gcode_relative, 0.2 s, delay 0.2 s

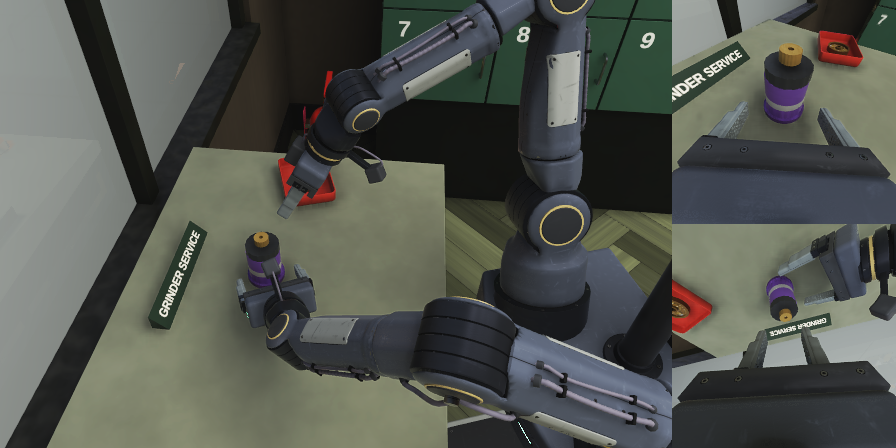R 465 -323 195, 45 -13 -88, 47 88 11, 46. L 519 -291 42, 8 -90 -42, -100 -9 0, 95. Base. Camera 540 377 845, -15 -69 -71, -97 22 -1

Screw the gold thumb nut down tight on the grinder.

T2 G91 G1 X-2.2 Y16.7 Z19.5
